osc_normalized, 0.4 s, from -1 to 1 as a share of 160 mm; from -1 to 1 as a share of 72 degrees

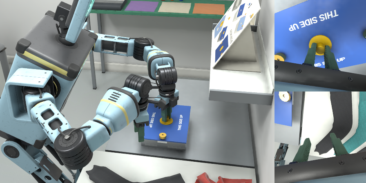R 442 -259 187, 0 0 -100, 38 -93 0, 50. L 530 -23 95, 1 -1 -100, 56 83 0, 21. Base. Camera 597 -1306 1041, -13 84 -53, 99 13 -2

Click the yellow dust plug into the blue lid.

[0.000, 0.000, 0.000, 0.000, 0.000, 0.000, 0.09, -0.002, 0.005, 0.031, 0.000, 0.000, 0.000, 0.99, 0.000, 0.000, 0.000]
